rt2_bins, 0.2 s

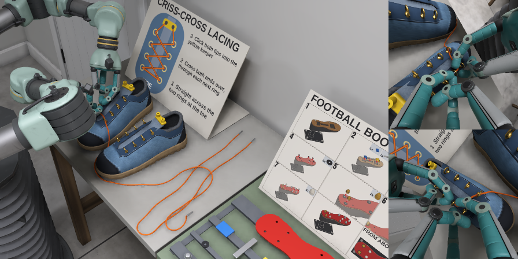R 452 117 98, 67 31 -68, -50 -49 -72, 18, tips 0 24 114, 12 7 147, -12 7 146. L 470 130 99, -27 -50 -82, -80 -35 48, 11, tips 0 -28 102, 4 -4 145, -5 -4 145. Base. Camera 461 -954 1000, 18 69 -70, 97 -26 0

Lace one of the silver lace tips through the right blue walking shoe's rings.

0 120 123 134 128 128 128 222 128 128 128 128 128 128 128 128 128 128 128 129 136 116 131 225 128 128 128 128 128 128 128 128 128 128 128 128
